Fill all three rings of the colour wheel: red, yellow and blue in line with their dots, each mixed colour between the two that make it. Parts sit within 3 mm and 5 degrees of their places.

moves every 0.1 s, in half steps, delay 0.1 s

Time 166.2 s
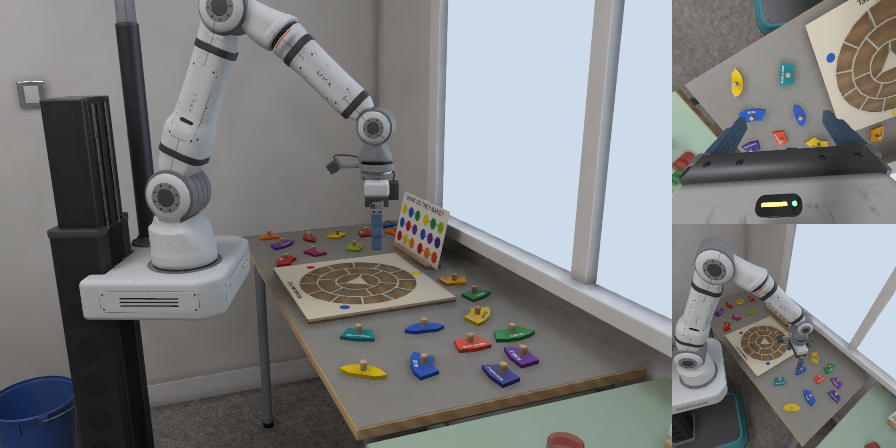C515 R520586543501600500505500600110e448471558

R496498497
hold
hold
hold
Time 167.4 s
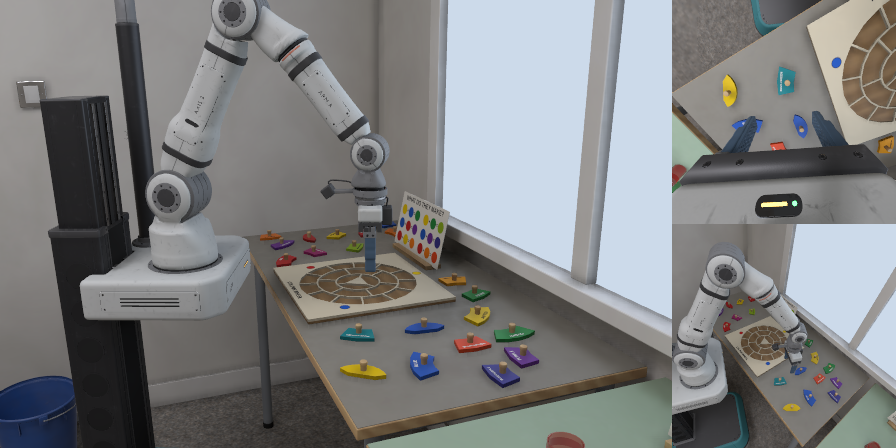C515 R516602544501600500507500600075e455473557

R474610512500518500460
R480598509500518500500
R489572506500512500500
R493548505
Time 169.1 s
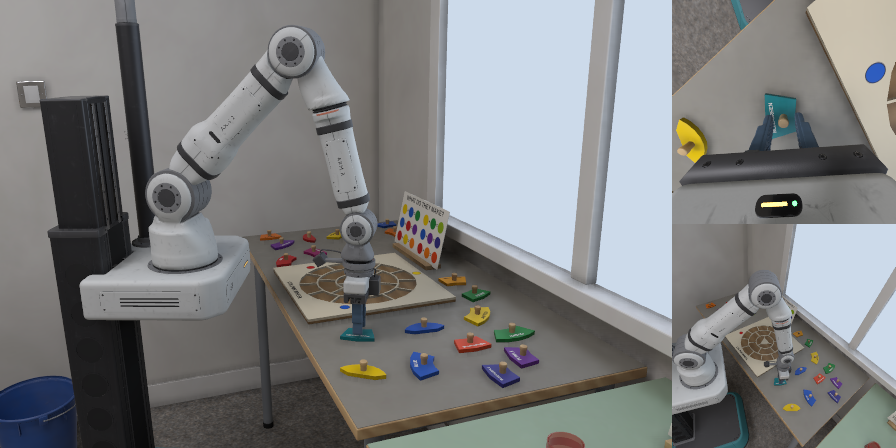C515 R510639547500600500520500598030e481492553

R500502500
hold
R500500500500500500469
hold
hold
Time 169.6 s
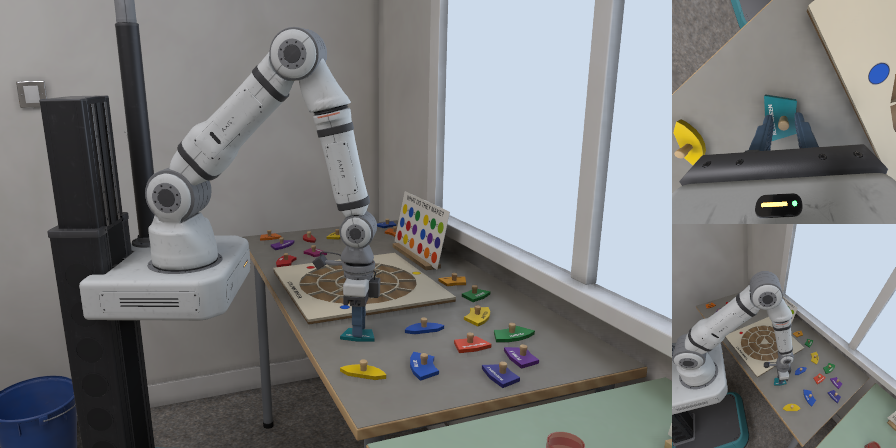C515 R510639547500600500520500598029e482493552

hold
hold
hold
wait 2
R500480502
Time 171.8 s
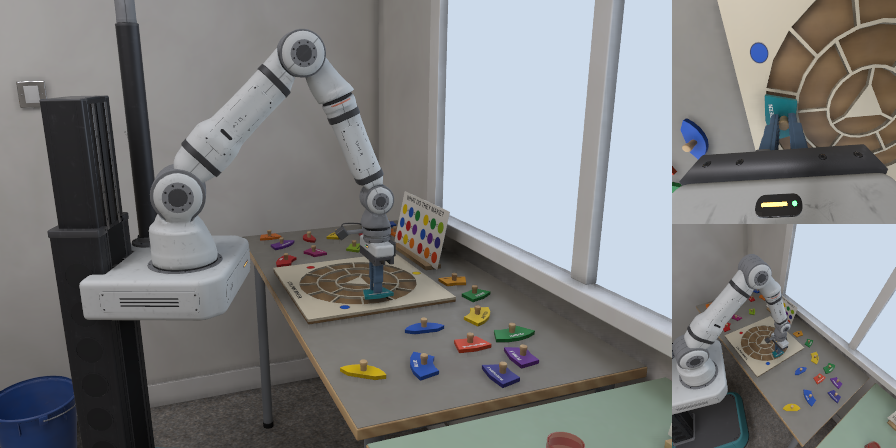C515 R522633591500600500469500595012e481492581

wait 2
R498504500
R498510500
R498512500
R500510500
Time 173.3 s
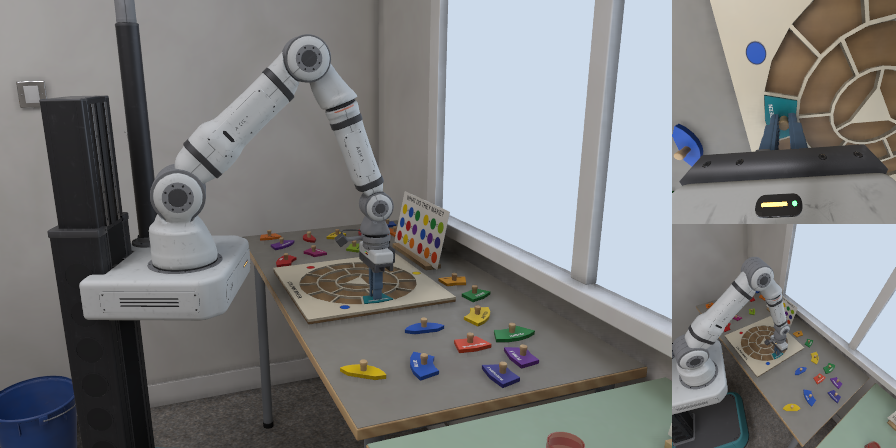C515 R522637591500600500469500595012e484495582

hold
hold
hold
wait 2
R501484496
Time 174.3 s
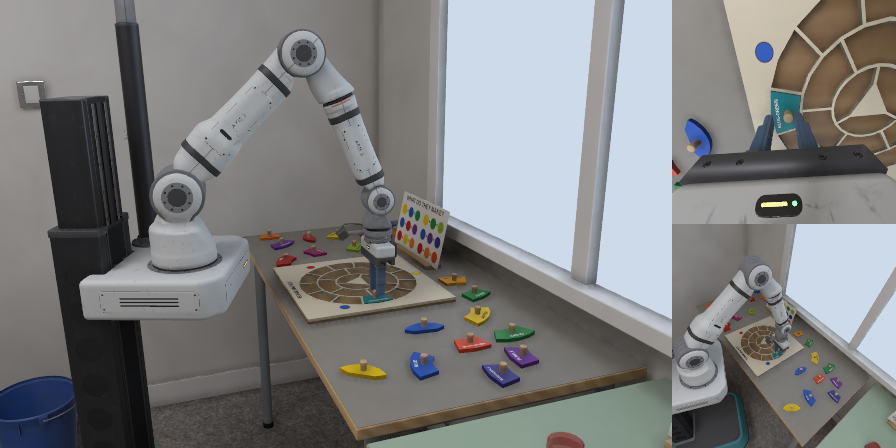C515 R524632588500600500471500596030e481492579

R555492414498554500500
R555498414498570500500
R552500415498576500500
R552502419498564500500
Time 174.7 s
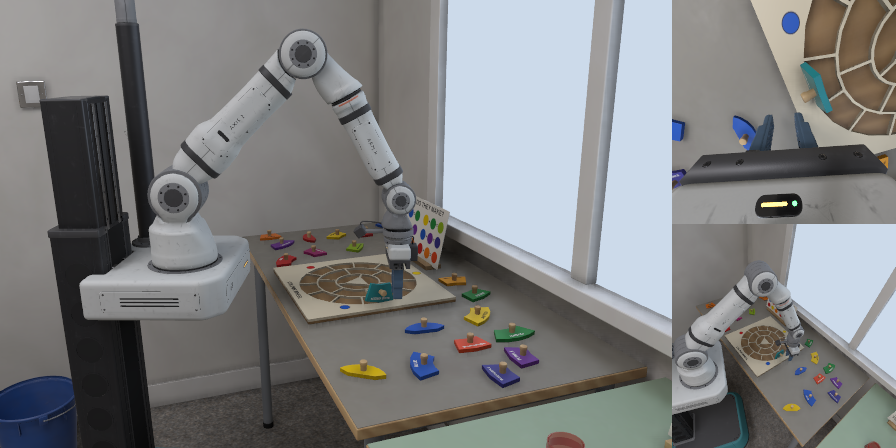C515 R535629572500600500507500600029e484493569

R546504429498546500500
R535502447500526500500
R522504463500512498500
R514504478
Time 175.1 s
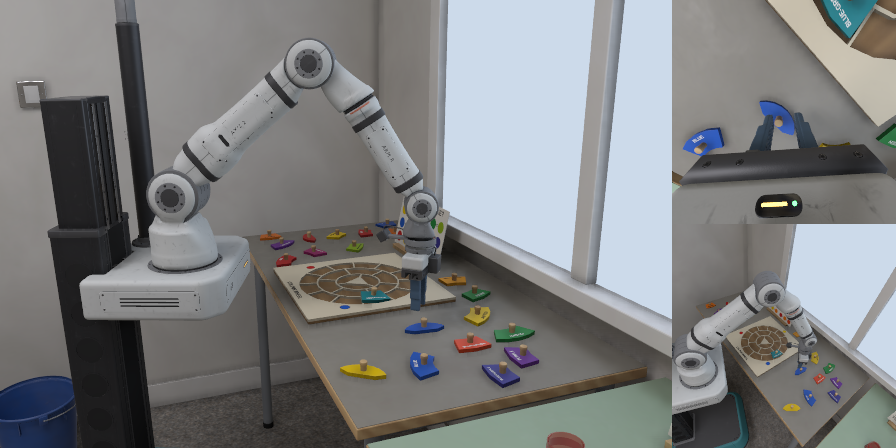C515 R544629557499600500542500591029e488498560

R508506487
hold
R500502498
hold
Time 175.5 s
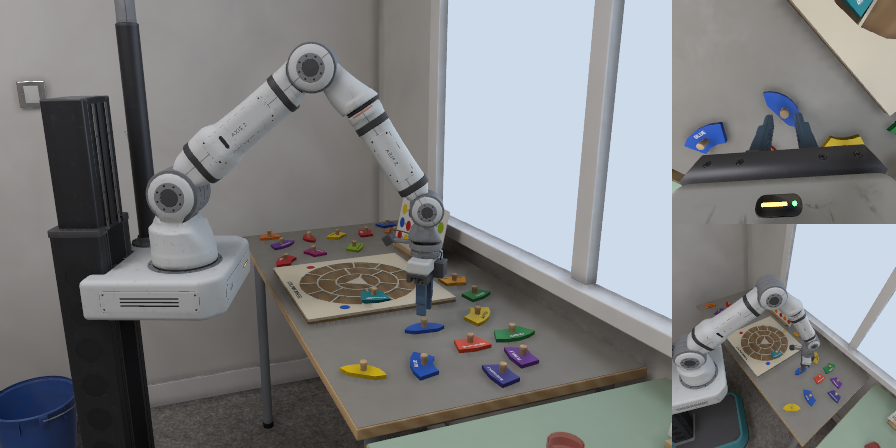C515 R547630553500600500543500590029e489500558

hold
R500510500
R502520500
R502530500
R500536500
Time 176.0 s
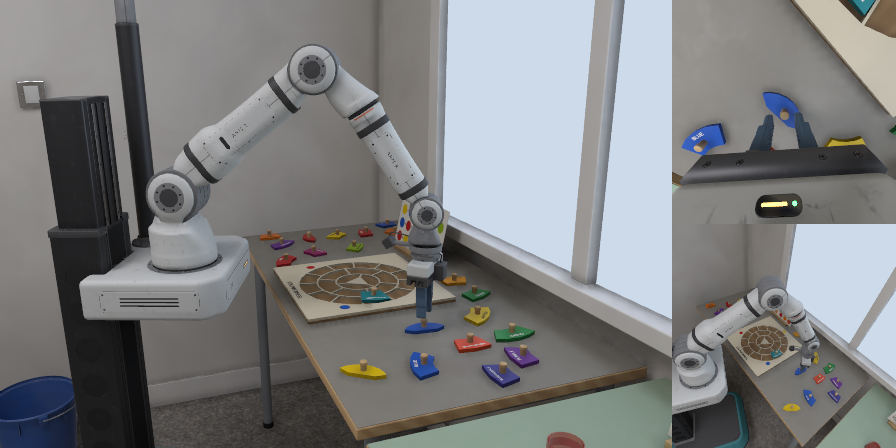C515 R547632553500600500543500590029e490501558

R500530500
R500520500
hold
R500502500
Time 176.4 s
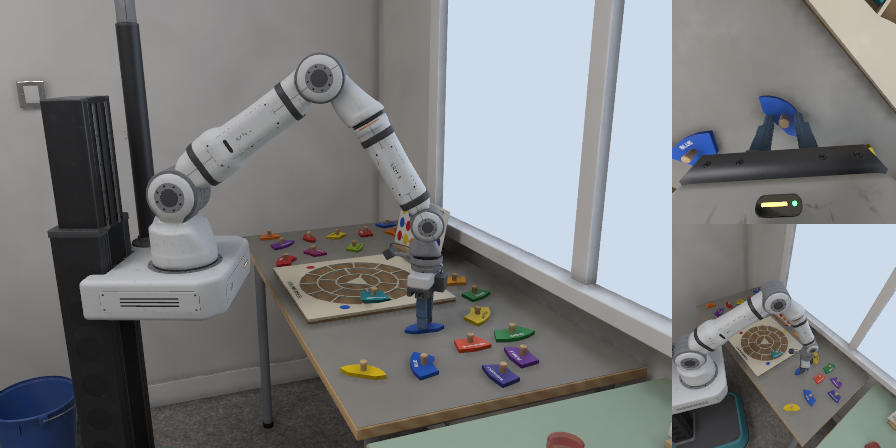C515 R547639553500600500543500590029e493505558

R500500498500500500470
hold
hold
hold
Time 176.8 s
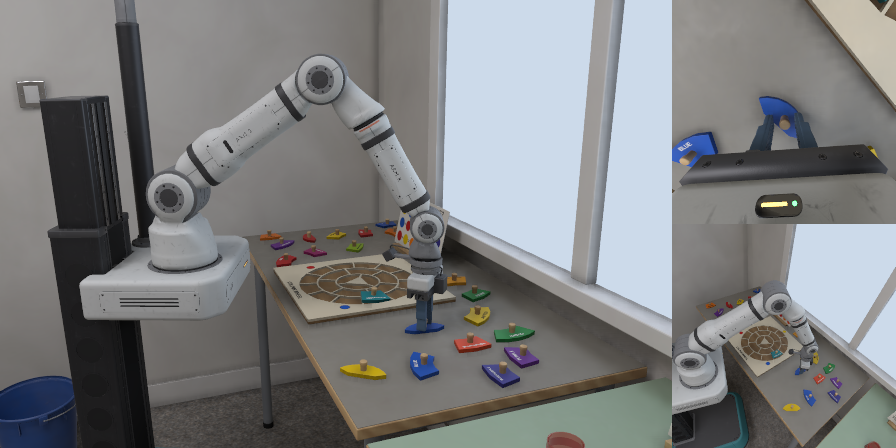C515 R547639553500600500543500590025e494505558

hold
hold
hold
hold
R500480502
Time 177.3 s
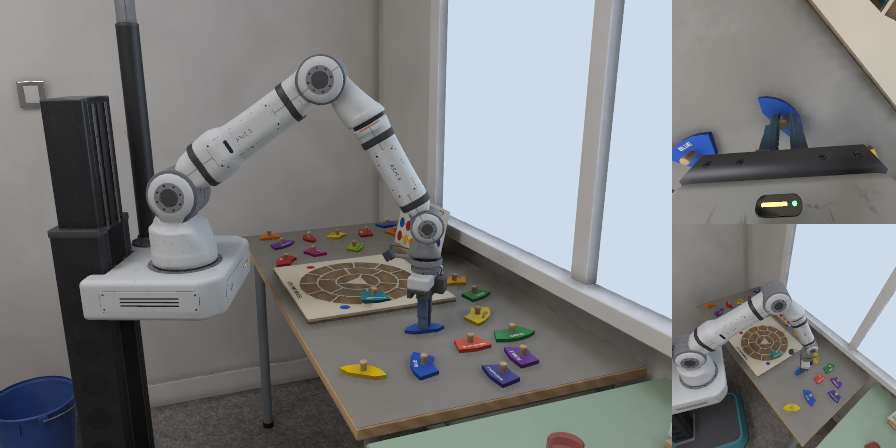C515 R547639553500600500543500590013e493505558

R497462506
R489452516
R481454527500496502500
R477462541500482502500
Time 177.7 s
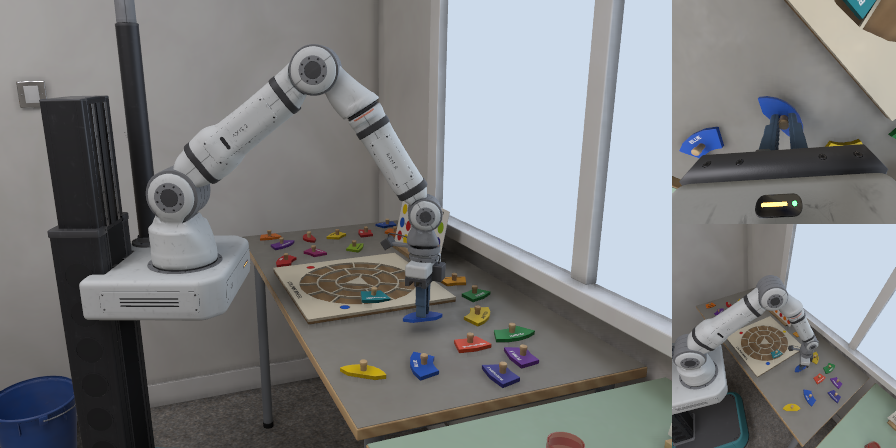C515 R545632555500600500543500590012e490501559

R472472548500466500500
R467484551500444500500
R467492553500424500500
R467496555502414500500
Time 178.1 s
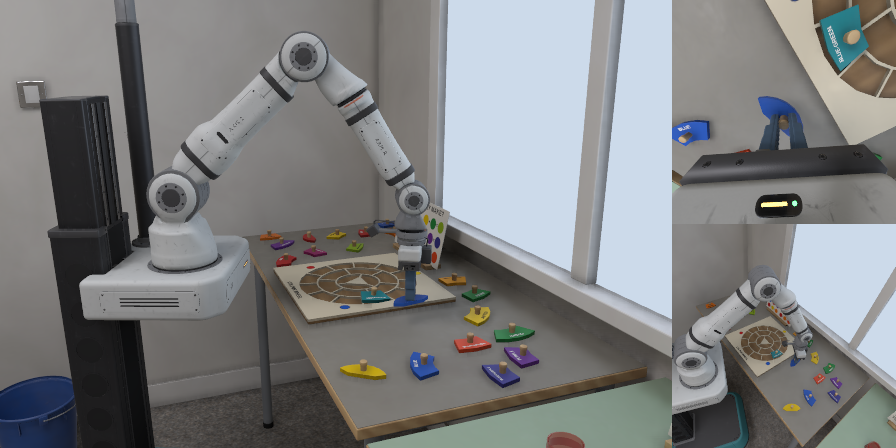C515 R539626565500600500513500599012e485494565

R467498555502410500500
R467498555500410500500
R467500555500410500500
R467500555500408502500
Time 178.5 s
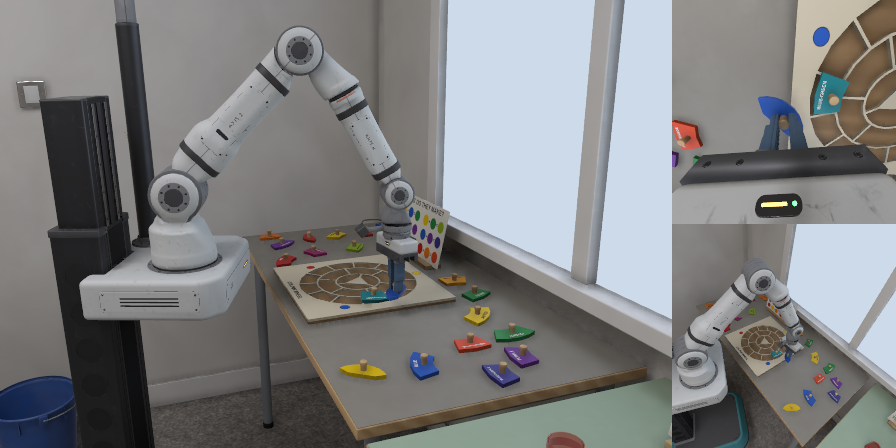C515 R531626579500600500443501582012e481490573

R467498553502408502500
R467498555502410500500
R467500555502410500500
R467500555500408500500
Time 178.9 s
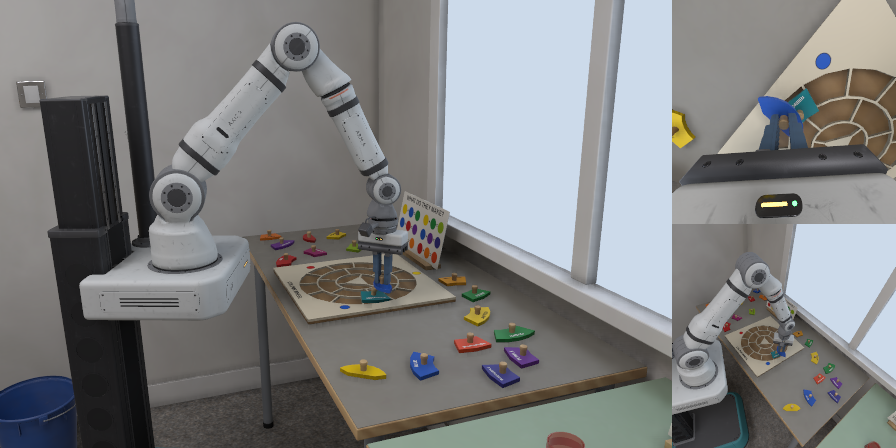C515 R525626589500600500407500536012e478489578

R467500553500408500500
R467500553502410500500
R467502555502412500500
R467506555500422500500
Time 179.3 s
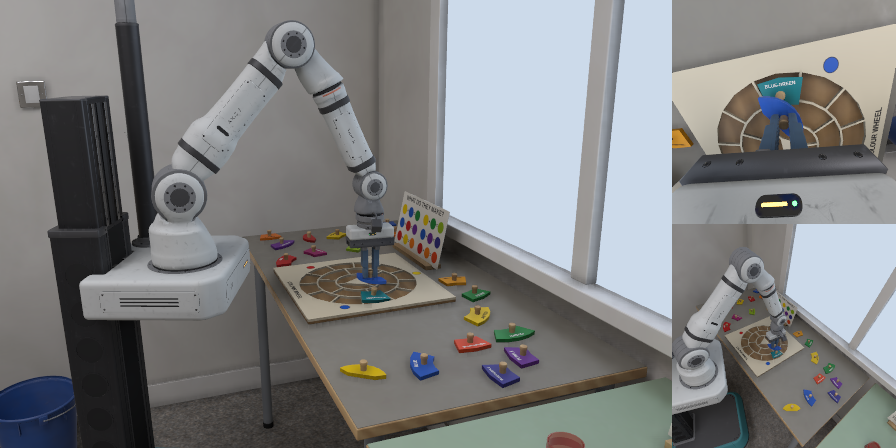C515 R518626600500600500404500471012e475488585

R467510553500438500500
R470520548500462502500
R475528539502482502500
R486528524502494500500
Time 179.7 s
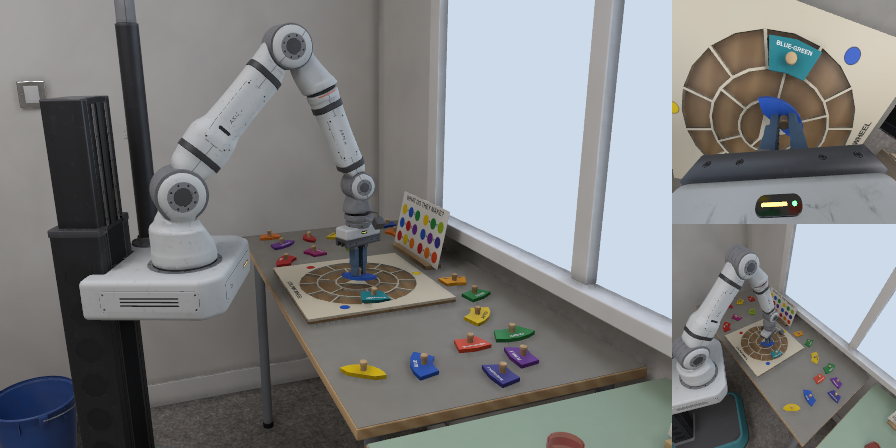C515 R511630611500600499423499437012e473488593

R492524511
R497518504
R500510502500500500500
R500504500
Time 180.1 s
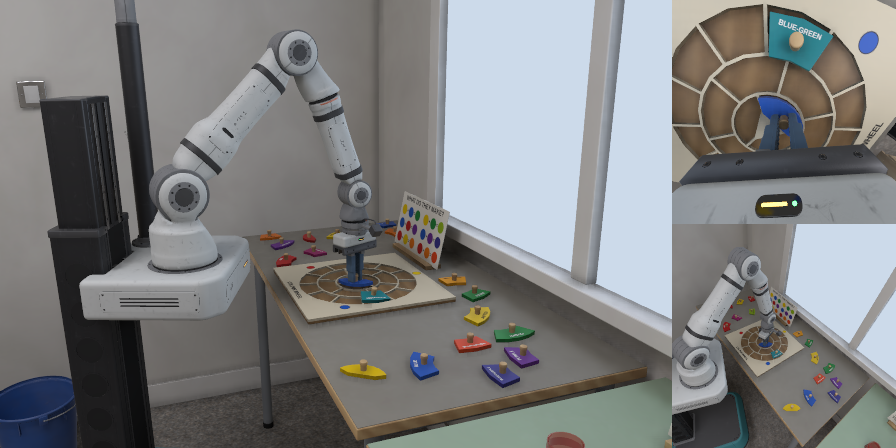C515 R510634613500600500424500436012e475492596

hold
hold
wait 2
R500502500
R500504500
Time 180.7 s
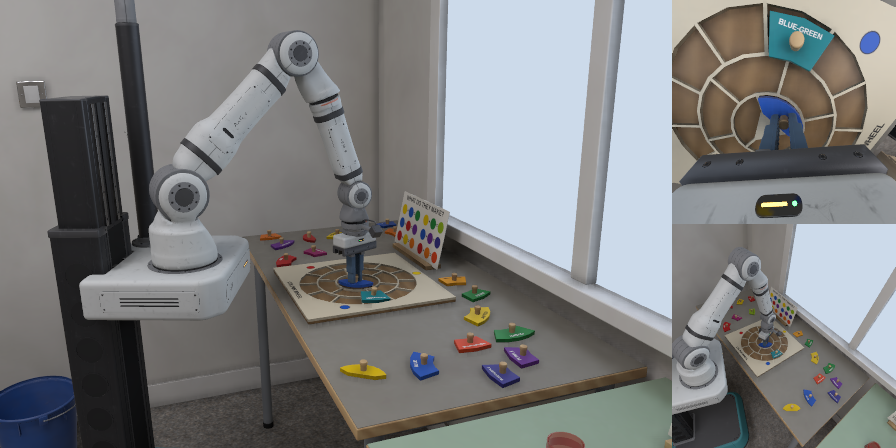C515 R510635613500600500424500435012e476492597

R500506500
R500508500
R500508500
R500506500
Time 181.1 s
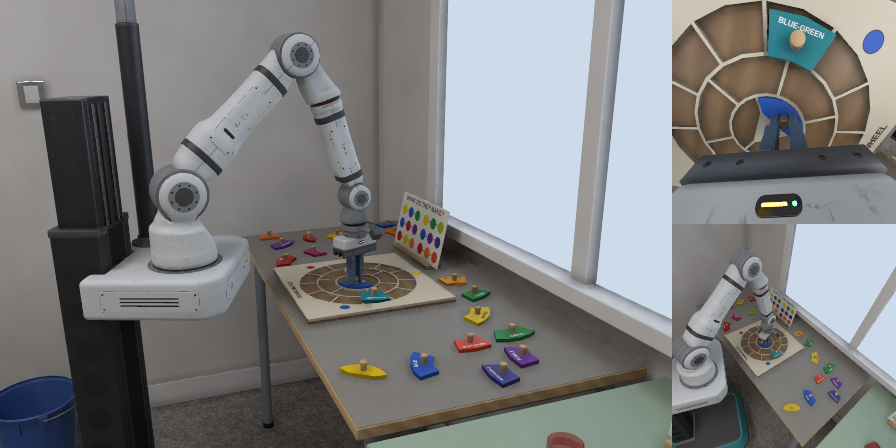C515 R510636613500600500424500435012e477493597

hold
hold
R498500500500500500517
hold
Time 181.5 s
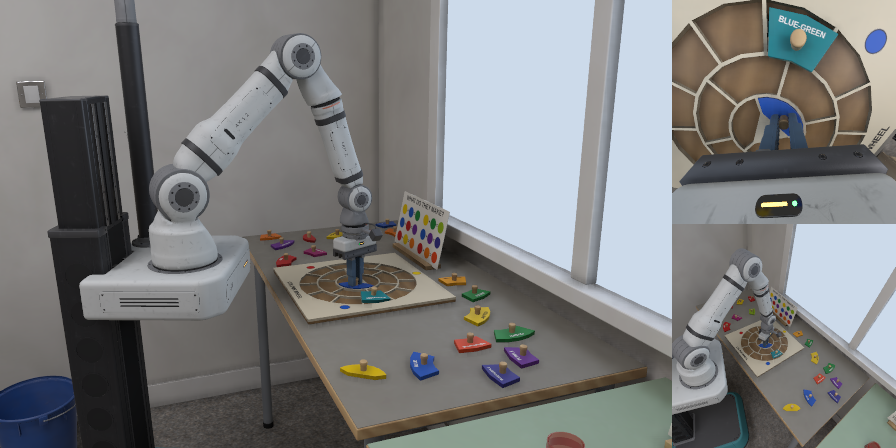C515 R510637613500600500424500435012e477493597

hold
hold
hold
hold
R504484501
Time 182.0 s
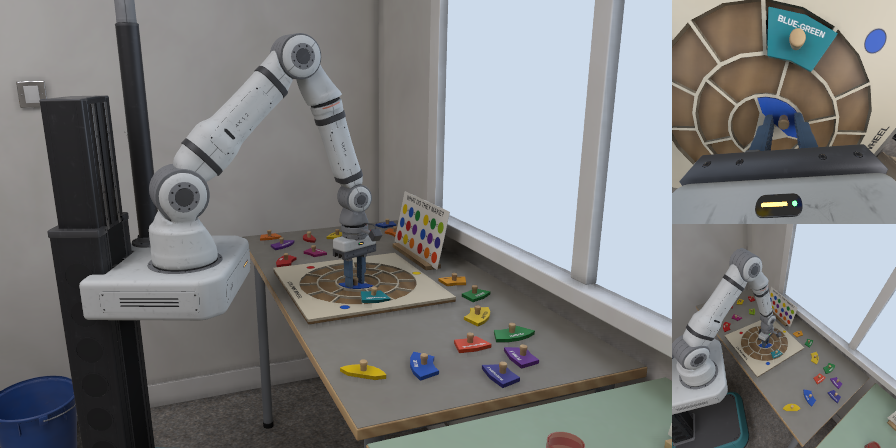C515 R509637613500600500424500435029e477493597

R512468502500502500500
R540460504500508500500
R569466509500516500500
R593478513500536500500
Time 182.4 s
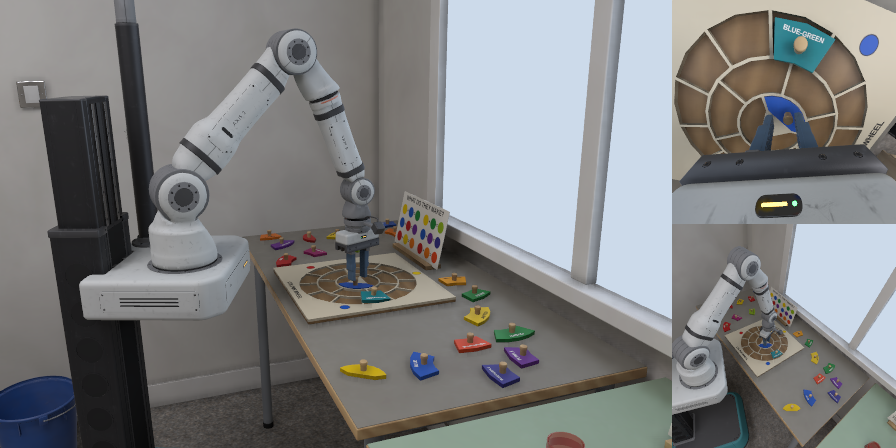C515 R513632614500600500422500437029e475491596

R599490516500556500500
R601498517498572500500
R603500515498582500500
R601502515500586498500
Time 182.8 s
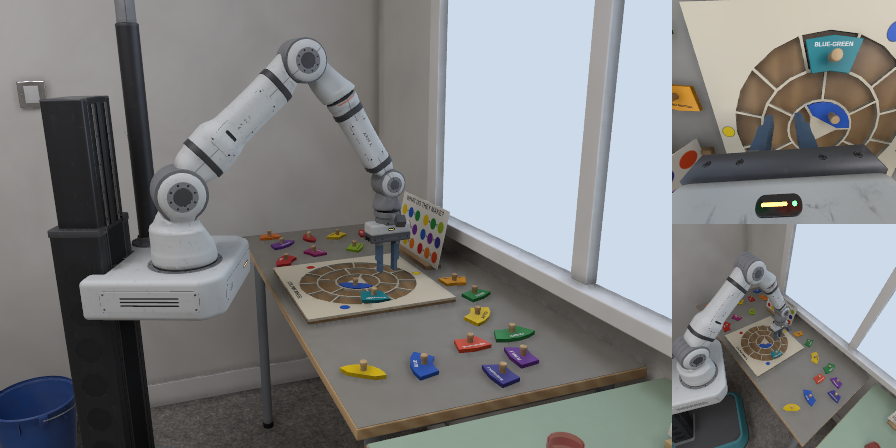C515 R533629617500600500405500470029e482497595

R601502517500586498500
R601500517500584498500
R601500515498580500500
R595502514500566500500
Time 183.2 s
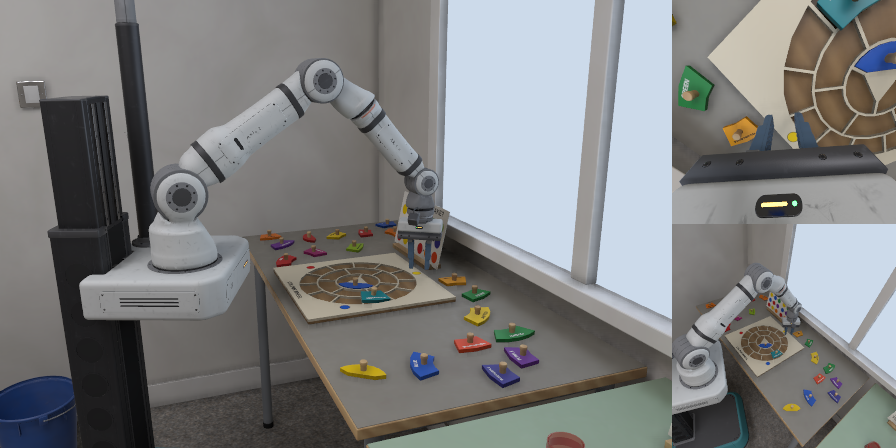C515 R555629621500600500405500532029e491509596

R585504514500548498500
R565504511500528498500
R545504507500512498500
R528504505
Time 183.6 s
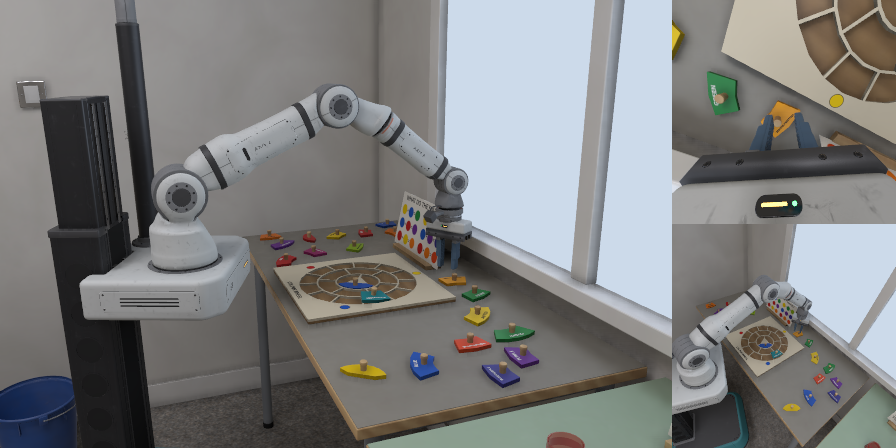C515 R574629624499600500424500565029e500524597

R516506503
hold
hold
hold
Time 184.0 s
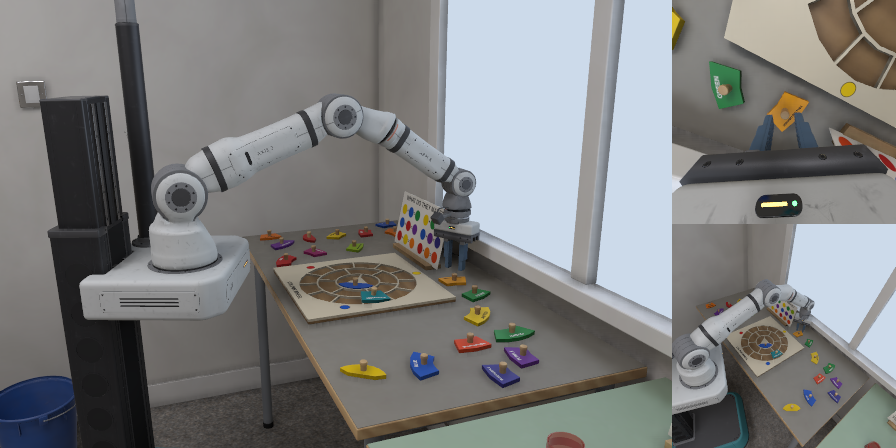C515 R577631624500600500424500565029e501527597

R500498500
hold
R500504500
R500514502
R500524502
